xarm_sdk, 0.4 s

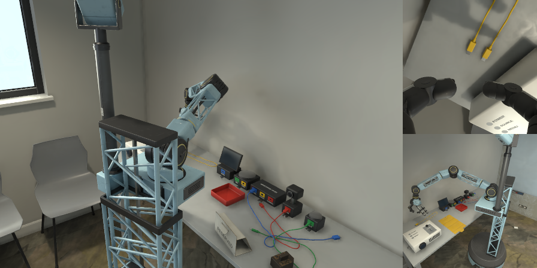R 800 499 977, 4 22 -97, -95 -29 -10, 33, tips 0 -30 158, 30 125 157, 0 27 160, -30 125 156. Base. Camera -819 -805 1794, 75 54 -38, 59 -81 2
arm.set_servo_cartesian([800.1, 499.1, 977.3, -174.0, 11.6, -72.0])
arm.set_gripper_position(183)
arm.move_thumb(0.0, -29.5, 157.6)
arm.move_index(30.3, 125.0, 156.7)
arm.move_middle(0.0, 26.6, 159.9)
arm.move_ring(-30.3, 125.2, 156.4)
base.move(0.0, 0.0, 0.0)

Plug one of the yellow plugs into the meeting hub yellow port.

arm.set_servo_cartesian([820.6, 503.7, 898.6, -180.6, 13.1, -65.1])
arm.set_gripper_position(184)
arm.move_thumb(0.0, -30.2, 157.8)
arm.move_index(30.3, 125.5, 156.7)
arm.move_middle(0.0, 27.2, 160.0)
arm.move_ring(-30.3, 124.6, 156.9)
base.move(0.1, 0.0, 0.0)
